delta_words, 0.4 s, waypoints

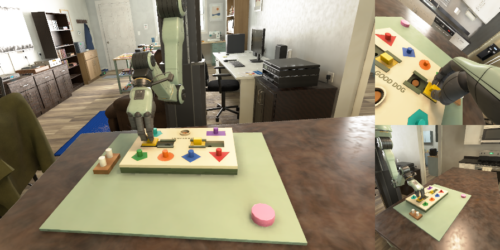R -158 345 702, 0 100 0, -8 0 -100, 11, tips 20 40 148, 30 70 150, 9 69 150, -13 51 67. Base. Camera 426, -3 41 91, 100 7 0

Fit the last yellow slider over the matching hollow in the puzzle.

R down 9 ccw 1 close 11t502515496i499492498m499492496r500499500 B500500500
